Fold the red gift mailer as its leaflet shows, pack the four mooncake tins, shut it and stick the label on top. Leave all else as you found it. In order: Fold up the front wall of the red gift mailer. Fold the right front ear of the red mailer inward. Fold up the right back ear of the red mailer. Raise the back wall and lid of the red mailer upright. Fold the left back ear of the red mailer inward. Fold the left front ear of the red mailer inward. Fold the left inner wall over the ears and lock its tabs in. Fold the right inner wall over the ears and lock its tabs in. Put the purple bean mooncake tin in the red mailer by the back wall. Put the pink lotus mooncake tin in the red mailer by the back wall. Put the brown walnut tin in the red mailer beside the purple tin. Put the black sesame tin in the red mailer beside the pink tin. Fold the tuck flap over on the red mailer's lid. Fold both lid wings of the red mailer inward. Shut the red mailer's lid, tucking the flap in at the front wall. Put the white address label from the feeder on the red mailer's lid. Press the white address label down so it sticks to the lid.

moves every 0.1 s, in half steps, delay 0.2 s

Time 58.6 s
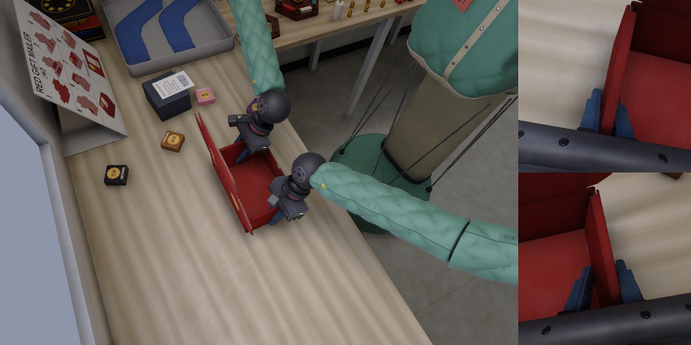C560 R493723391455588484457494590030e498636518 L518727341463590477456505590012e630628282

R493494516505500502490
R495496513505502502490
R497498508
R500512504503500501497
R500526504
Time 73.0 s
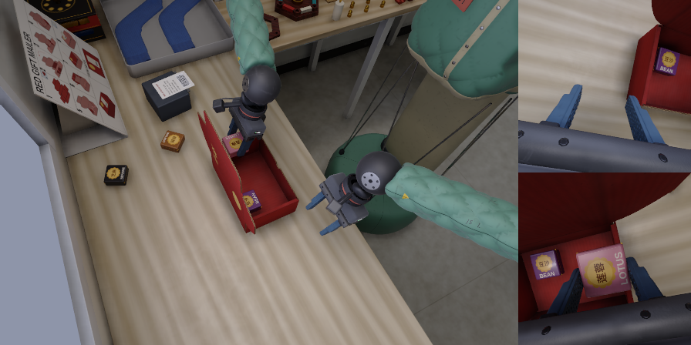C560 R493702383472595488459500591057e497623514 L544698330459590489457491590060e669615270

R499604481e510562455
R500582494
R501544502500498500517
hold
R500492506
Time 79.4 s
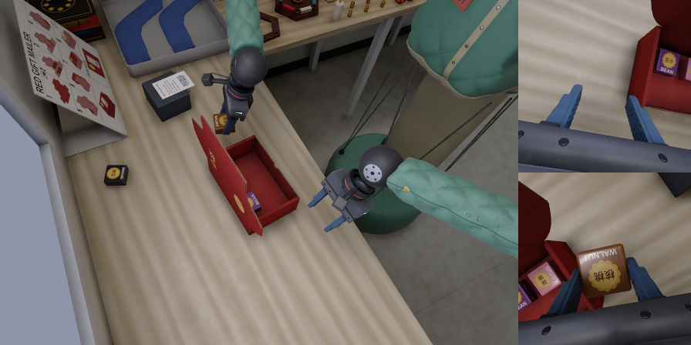C560 R487702403470595494482500598057e498623530 L546698332459590485449491586060e668616270

R569498398499474498500e497510398
R570506396498474501500e502518393
R568516401498476501500e507524396
R560542419498480501500e510536409
R548568444500486500500e513548426
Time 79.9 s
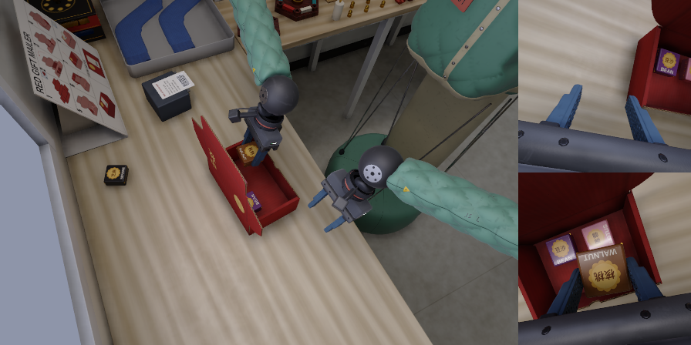C560 R505700375472595487459500591057e497623504 L546698332459590485450491586060e668616270

R532596472e514562449
R521606487498498501500e514568466
R512584497e512558478
R503542503498500501517e507532486
R502514504
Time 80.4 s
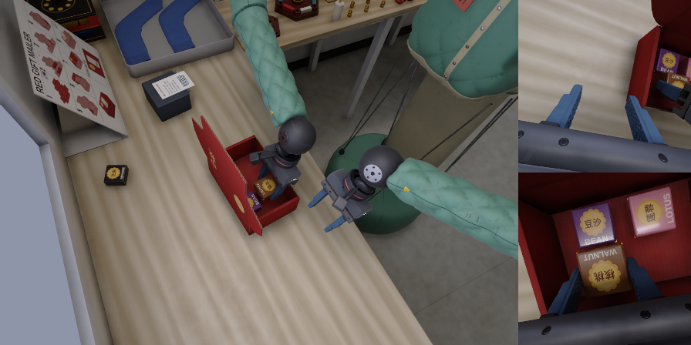C560 R516721361474595485449500586057e500635488 L546698332459590485450491586060e668616270

R504490505
R506442510
R506400521500500500516e490456519
R497388536e489444531
R485404547500504500500e490454543
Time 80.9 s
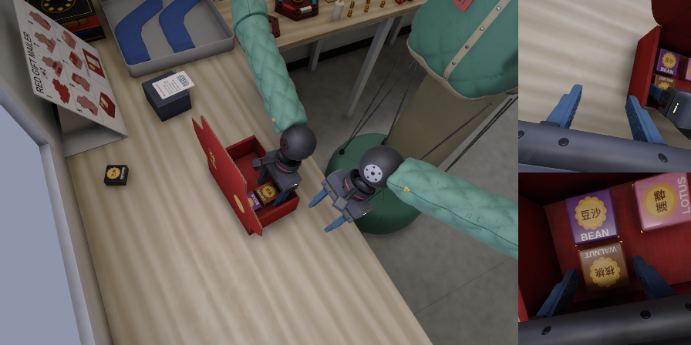C560 R517722361474595484449501586074e500636488 L546698332459590485449491586060e668616270

R457438569500508500500e491468567
R433468590501512497500e493480587
R418482601501512497500e497492598
R418484601500512500500e501492597
R418490601500514500500e505496591
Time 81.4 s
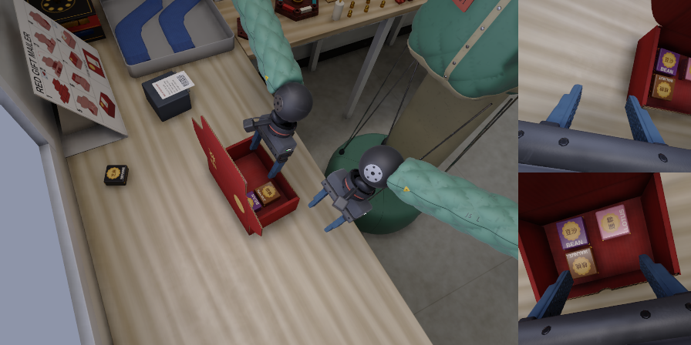C560 R509702376473595485454501589090e497624506 L546698332459590486450491586060e668616270

R418498601500514500500e509502589
R418502596500514500500e511502580
R418506594501512502500e512500573
R411506584501512502500
R404506567500512500500
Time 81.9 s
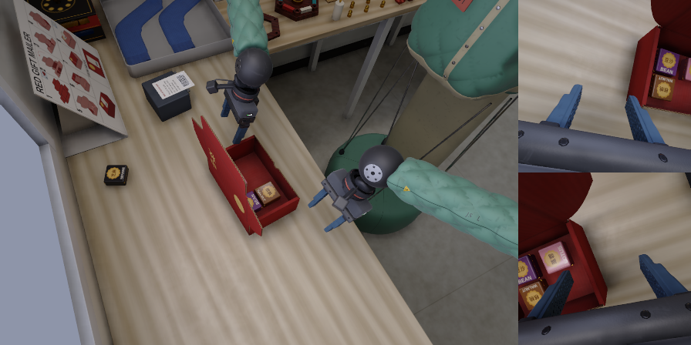C560 R487701402472595488465501594090e498622532 L546698332459590485450491586060e669616270

R390504538500512500500
R381504510500512500500e493508468
R378504494500512500500e488502451
R375504491501512502500
R388504475501510502500
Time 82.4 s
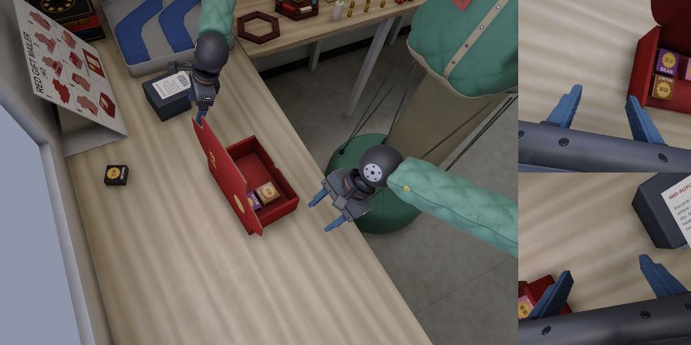C560 R456703416471595492476501597090e500622539 L546698332459590485449491586060e668616270

R398500451499510503500e485516400
R411506426499510503500e486520372 Le486496502
R423508406501510502500e492528350
R427508396501510502500e500528336
R429512395499508503500e507532326
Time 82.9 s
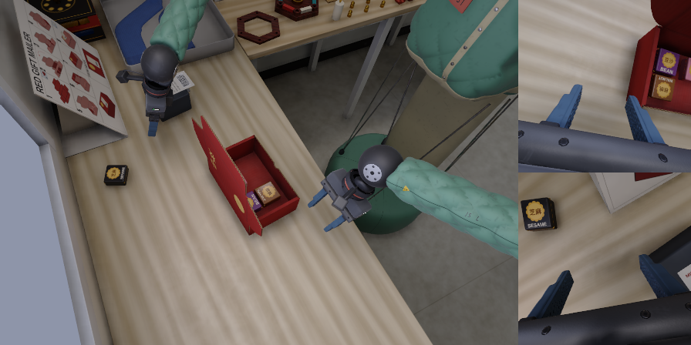C560 R429705406470595495485501599090e497625523 L546698332459590485449491586060e669616270

R433508404499508503500e518534328
R438504411499508503500e530534321
R458504435
R486500471
hold
